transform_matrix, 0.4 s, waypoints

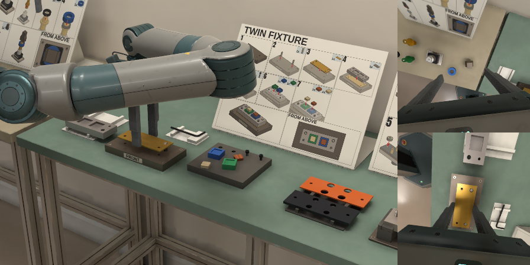R 366 -418 50, 0 0 -100, 91 -42 0, 55. L 672 36 284, 0 0 -100, 0 -100 0, 128. Camera -1098 -820 817, 88 16 -45, 17 -98 -1
right matrix: 0.424 0.906 -0.004 0.366 0.906 -0.424 0.001 -0.418 -0.001 -0.004 -1.000 0.050; gripper: 0.055
left matrix: 1.000 0.000 -0.002 0.672 0.000 -1.000 0.002 0.036 -0.002 -0.002 -1.000 0.284; gripper: 0.128

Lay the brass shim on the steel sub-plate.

right matrix: 0.424 0.906 -0.003 0.366 0.906 -0.424 0.000 -0.418 -0.001 -0.003 -1.000 0.039; gripper: 0.045
left matrix: 1.000 0.000 -0.001 0.672 0.000 -1.000 0.001 0.037 -0.001 -0.001 -1.000 0.284
